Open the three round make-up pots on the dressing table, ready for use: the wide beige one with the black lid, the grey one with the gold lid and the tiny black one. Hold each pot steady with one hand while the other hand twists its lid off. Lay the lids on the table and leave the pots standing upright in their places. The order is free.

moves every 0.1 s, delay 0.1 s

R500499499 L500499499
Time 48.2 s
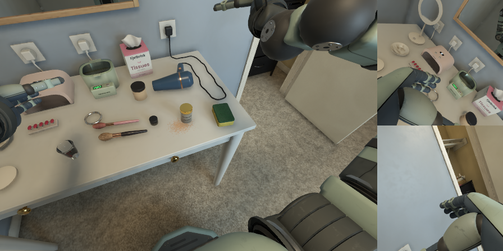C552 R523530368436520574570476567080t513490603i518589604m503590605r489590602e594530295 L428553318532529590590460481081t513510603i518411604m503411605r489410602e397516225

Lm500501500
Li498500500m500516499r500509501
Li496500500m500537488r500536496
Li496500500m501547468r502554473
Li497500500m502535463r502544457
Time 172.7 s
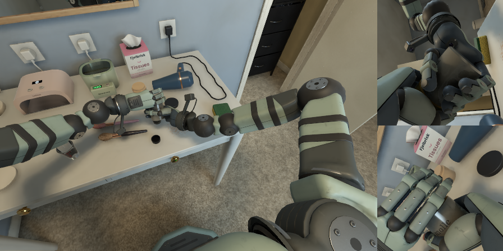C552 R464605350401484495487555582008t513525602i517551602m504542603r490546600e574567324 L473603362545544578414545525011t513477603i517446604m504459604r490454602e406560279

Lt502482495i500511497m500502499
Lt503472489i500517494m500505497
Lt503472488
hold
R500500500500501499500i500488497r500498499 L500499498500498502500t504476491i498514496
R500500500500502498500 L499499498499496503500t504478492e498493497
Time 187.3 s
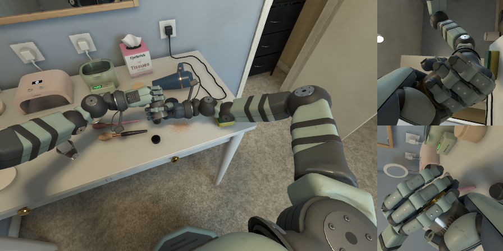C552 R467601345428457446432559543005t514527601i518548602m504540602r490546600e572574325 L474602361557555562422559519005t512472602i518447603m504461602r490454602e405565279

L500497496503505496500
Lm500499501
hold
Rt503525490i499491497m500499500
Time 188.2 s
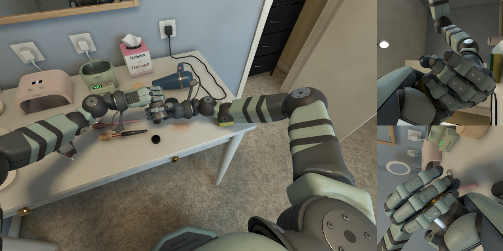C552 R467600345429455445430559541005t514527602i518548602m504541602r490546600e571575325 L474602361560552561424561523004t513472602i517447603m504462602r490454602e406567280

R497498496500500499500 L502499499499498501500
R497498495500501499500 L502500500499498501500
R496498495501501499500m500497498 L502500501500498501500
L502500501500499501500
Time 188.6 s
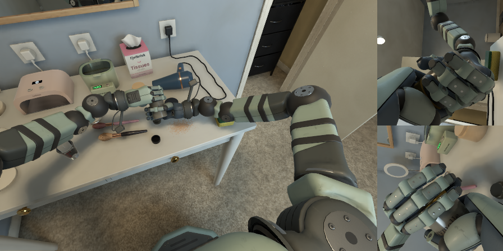C552 R466600345427457447433560544004t515527601i518548602m504541602r490546600e572573325 L474602361557554562422559520004t513471602i517448603m504461602r490454602e406565280

Lm500502498
Rm500499500
hold
hold
R496497493 L503500502
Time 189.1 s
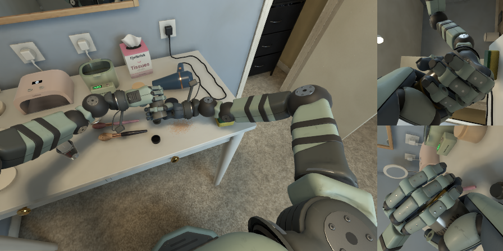C552 R466600345426458447433560545004t516527601i518548602m503540602r489546600e572574325 L474602361556555562421559520003t513471602i517448603m504463600r490454602e406565280

R495497492 L504500504
R494496491 L504500505
R493495490 L505500505
R492495488t499522491m501498499 L505500506
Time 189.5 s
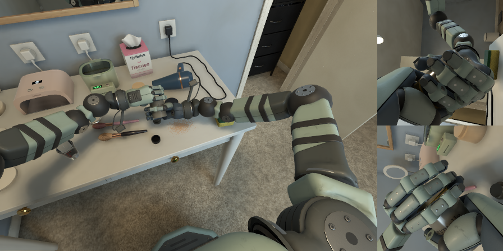C552 R466600345426458448434560545003t517528601i518548602m503541602r490546600e572573325 L475603362557555562422559520003t514471602i517448603m504463600r490454602e407565280

R491495487t499523491r500499500 L506501506
L505501506
hold
hold
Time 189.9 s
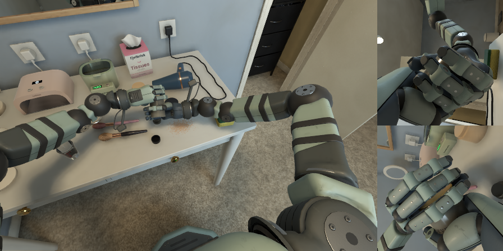C552 R466600345426458448434560545003t519529601i518549602m504541602r489546600e572573325 L475603363557554562422559520003t515471602i518448603m504463600r490454602e407566281

hold
R492495488 L505502503497501501500
R491493489 L506504502495502501500
R491492490 L507505501494503502500
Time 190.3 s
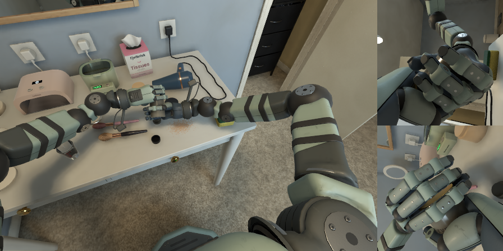C552 R465600345426458448434560545003t519529601i518549602m504541602r489546600e572573325 L476603362558556559422559520003t514471602i518449603m504463600r490454602e408566281

R490491490 L507507500494503502500
L507506500496502501500
hold
hold
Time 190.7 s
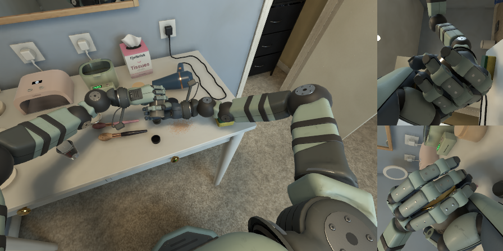C552 R465600345426457449434561545003t519529601i518549602m504541602r489546600e571573325 L476604362559560554422559520002t512471602i517449603m504463600r490454602e409566281

R492492491502499499500 L507505502499498503500
R491492491502500497500 L506506502499496506500
R491491490503500495500 L506506502499495507500
R491491490503500495500 L505506502499494508500
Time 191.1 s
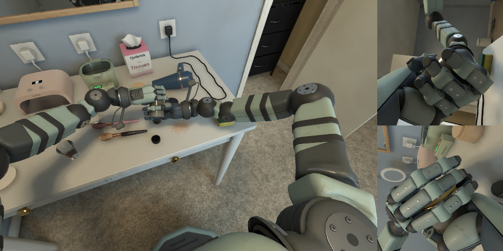C552 R465600345422460451438563546003t519529601i518549602m504541602r489546600e572571325 L476604362553563556418555516002t513470601i517449603m504463600r490454602e409562281

R491492491503501495500 L504506502499494508500
R491492491503501495500 L504506502499494508500
R490492491503502494500 L504506502499494508500
R491493491503502494500 L504507502499494508500
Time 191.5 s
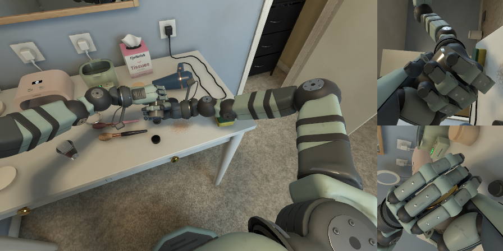C552 R464600345418465455444567549003t519529601i518549602m504541602r489546600e573568324 L475605362544568559412547511000t513469601i517449603m504463600r490454602e410555280

L504506502499495506500
R491492492
hold
hold
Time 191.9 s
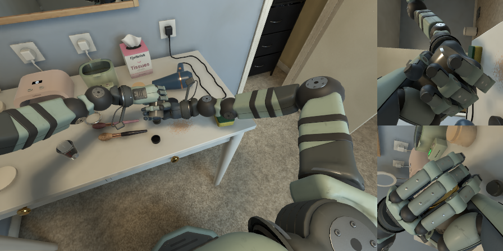C552 R464600345417466455445568549003t518529600i518549602m504541602r489546600e573567324 L475605362541570559411544509000t513468600i517449603m504463600r490454602e410553280

R490491491 L506507503
R488490490 L507508504499496503500
R488489489503501496500 L507509504499494506500
R488489489503502494500 L506509504499492508500
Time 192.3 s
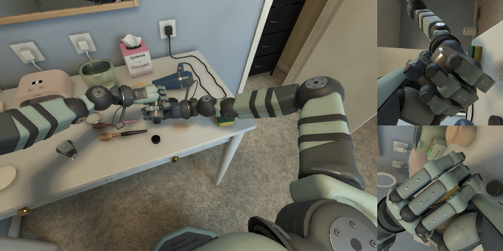C552 R464600345416467456447569550003t518529600i518549602m504541602r489546600e574566324 L475605363539570560410543508000t513468600i517449603m504463600r490454602e411553280

R487489489503502494500 L506508503499491510500e509489502
R487489489504502493500 L505509504499491510500e511488501
R487489490504503493500 L505508504499491510500
R487489489504503493500 L505508503498491510500
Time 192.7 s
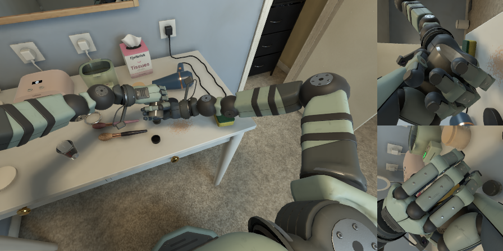C552 R463600345413472460453572552003t518529600i518550602m504540602r489546600e574563324 L475605363529573562406535502000t514467600i517450602m504463600r490454602e412548279

L505509503499492508500
L506508503499493506500
hold
R487489490 L506508503
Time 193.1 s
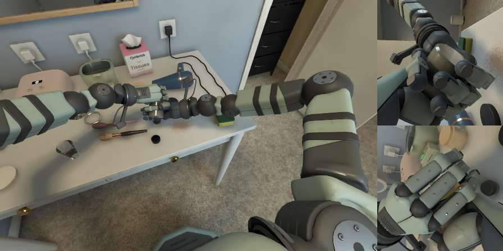C552 R463600345412474461455572553003t518529600i518550602m504540602r489545600e575563323 L474605363525575562405532500000t514467600i517450602m504463600r490454602e413545279

L506508503
R489491491503500498500 L505506502499496503500
R492492492502499499500 L504505501500497501500
R494495494502499499500 L503503501500498501500
R496496496502499500500 L501501500500499500500
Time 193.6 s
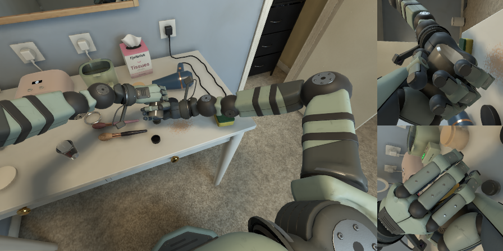C552 R464600345413472460453572551003t517529600i518550602m504540602r489545600e574564324 L474605363528574562406534502000t514467600i517449602m504463600r490454602e412547279

R499498497501499501500 L500499499500499499500
R500499498 L499498499500499499500t502484494i500510497
R501499499501500500500 L499498499501499500500t501494498i500504499
Lt500501500i500501500m500499500
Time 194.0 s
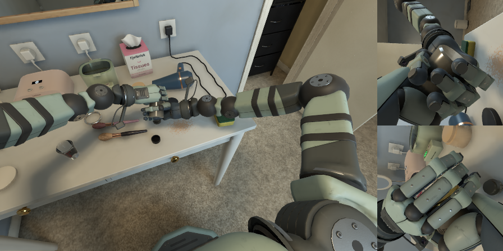C552 R464600345414469458450570551003t516529600i518550602m504541602r489546600e574565324 L474605362531573561407536504000t514468600i517448603m504463600r490454602e411548279

R500500499 Li500501500r500499500
Li500501500r500498500
Lt500499499m500498500r500498500
Lt500502500i499499500m499494501r500495500
